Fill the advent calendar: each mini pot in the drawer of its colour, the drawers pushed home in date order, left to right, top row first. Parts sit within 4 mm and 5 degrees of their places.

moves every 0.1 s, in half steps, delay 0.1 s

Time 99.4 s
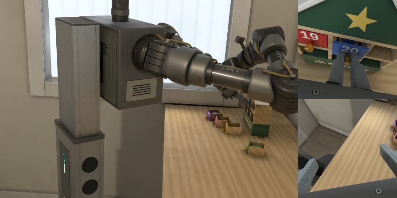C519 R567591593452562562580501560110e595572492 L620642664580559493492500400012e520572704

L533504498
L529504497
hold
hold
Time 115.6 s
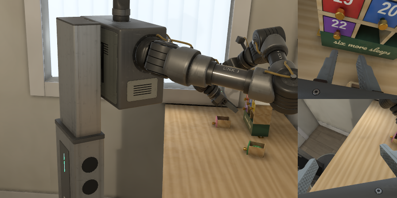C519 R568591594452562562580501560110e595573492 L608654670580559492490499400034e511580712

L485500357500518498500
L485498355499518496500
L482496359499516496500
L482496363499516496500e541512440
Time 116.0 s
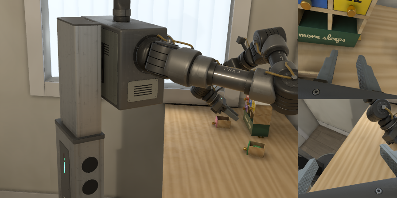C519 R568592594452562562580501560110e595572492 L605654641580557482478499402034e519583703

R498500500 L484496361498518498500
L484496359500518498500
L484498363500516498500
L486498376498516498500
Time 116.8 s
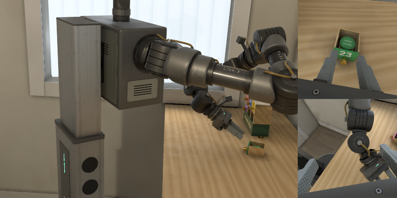C519 R568591593452562562580501560110e595572492 L600657600577554467461499408034e529590681

hold
hold
L500500500
L502508498
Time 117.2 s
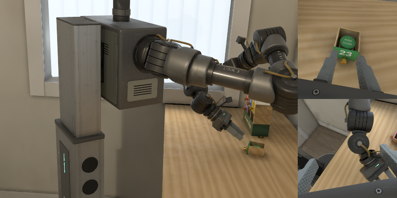C519 R568591593452562562580501560110e595572492 L600656600577554468462500408034e529590681

L507520497
L511536496
L516552493
L520554491
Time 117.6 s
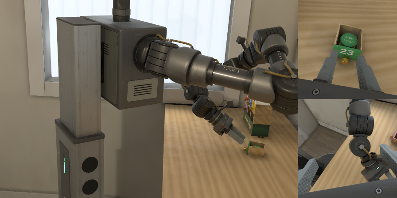C519 R568591593452562562580501560110e595572492 L603663599577554468462500408034e529595677

L518540493
L513520496
hold
hold
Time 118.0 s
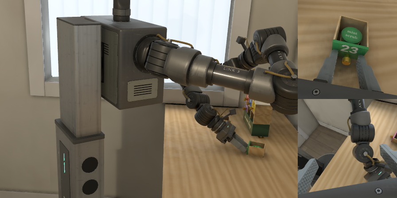C519 R568591593452562562580501560110e595572492 L605669598577554468462500408034e529599673

L500500500
hold
L500500500500500500466
hold
hold
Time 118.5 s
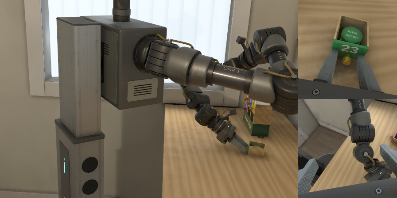C519 R568592593452562562580501560110e595572492 L605669598577554468462500408034e529599673

hold
hold
hold
L500498500
L500488500500500498500
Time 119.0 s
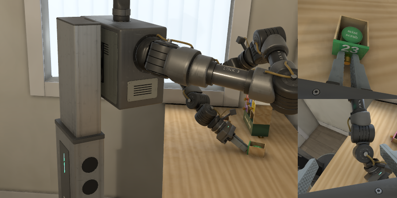C519 R568592593452562562580501560110e595572492 L605669598577554468462500408012e529599673

L500474500e507478505
L500454502499500496500
L497438506497500493500
L496440520497498493500
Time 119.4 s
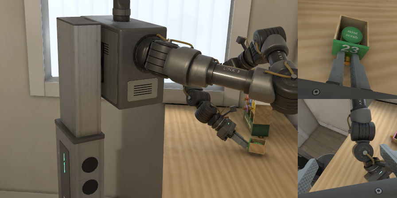C519 R568591593452562562580501560110e595572492 L605664598578553468462500408012e530595674

L496452534497496495500
L493470554499492496500
L489484573498490498500
L488494591500488498500
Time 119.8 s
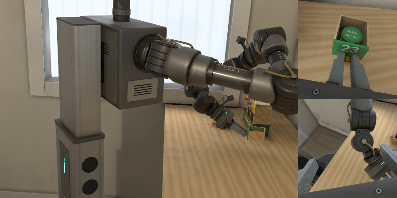C519 R568592593452562562580501560110e595572492 L604654605581550469465500406012e529590683

L486498603500486500500
L483502609500484500500e464488567
L482502611500484500500e462486564
L485500609500486500500e459488562
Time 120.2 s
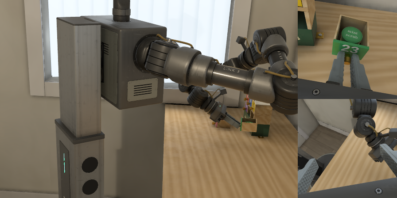C519 R568592593452562562580501560110e595572492 L601654628584550479476500403012e520586700

L485500607500486500500e457492557
L483502605500486498500e456488555
L484502601500486498500
L489500583500488500500
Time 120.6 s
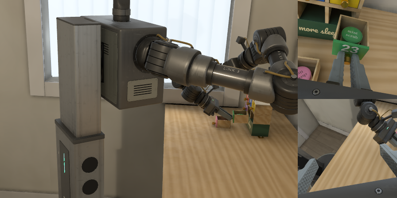C519 R568592593452562562580501560110e595572492 L597654651586549487485500401012e511584711

L495500564500490500500
L500498545500492502500
L505500529
L511500516501498504500
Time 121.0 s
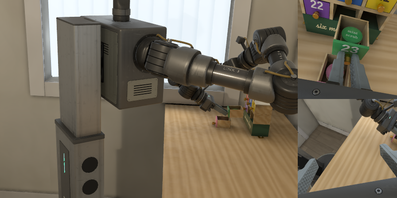C519 R568591593452562562580501560110e595572492 L597654663586550493492500400012e507583716

L516500511501498504500
L521498506501498504500
L524500502499500504500
L520498500499500504500
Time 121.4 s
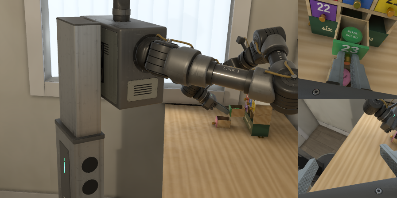C519 R568591593452562562580501560110e595572492 L600654665585553494493500400012e509582714

L514498500499500504500
hold
hold
hold
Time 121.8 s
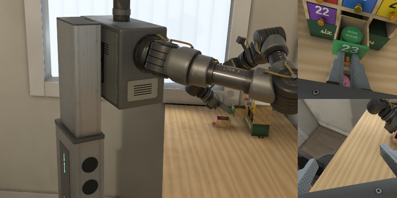C519 R568591593452562562580501560110e595572492 L603654666584554494493500400012e510581713

hold
L513500498502500502500
L531502495
L552500495
L566502495
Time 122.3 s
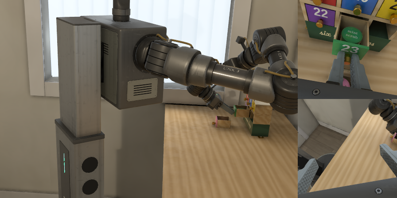C519 R568591593452562562580501560110e595572492 L607654665583555494493500400012e513581710

L572500495e541500454
L570502494500500500500
L556502496
L539502497
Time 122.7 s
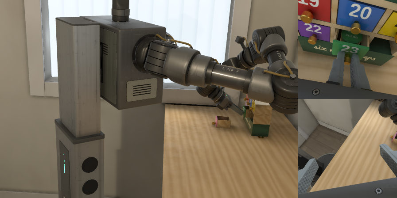C519 R568591593452562562580501560110e595572492 L617654665583556494493500400012e518581704

L527502497
L523504496
L523504496
L525504496
